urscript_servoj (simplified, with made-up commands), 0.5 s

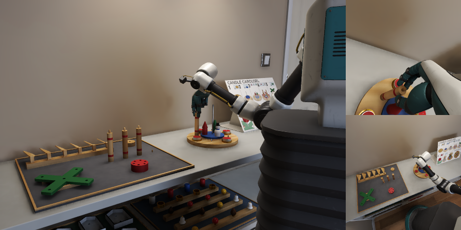R joints 26 17 95 -13 -97 47, 509 -411 948, -2 0 -100, 57 -82 -1, 18, tips 15 30 124, 24 63 126, 6 64 125, -10 41 56, -22 42 51. Torso joints 377. Base. Camera 68 797 1205, 42 -89 -20, -90 -43 0
servoj([0.4542, 0.2929, 1.6573, -0.2289, -1.6938, 0.8171])
rq_move(207)
set_thumb([0.015, 0.030, 0.124])
set_index([0.024, 0.063, 0.126])
set_middle([0.006, 0.064, 0.125])
set_ring([-0.010, 0.041, 0.056])
set_little([-0.022, 0.042, 0.051])
set_torso([0.377])
set_base([0.000, 0.000, 0.0000])

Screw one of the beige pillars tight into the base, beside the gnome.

servoj([0.3162, 0.7039, 1.7682, 0.7554, -1.3815, -0.0034])
rq_move(205)
set_thumb([0.014, 0.030, 0.124])
set_index([0.024, 0.065, 0.126])
set_middle([0.007, 0.064, 0.126])
set_ring([-0.010, 0.038, 0.062])
set_little([-0.022, 0.040, 0.056])
set_base([0.000, 0.000, 0.0001])
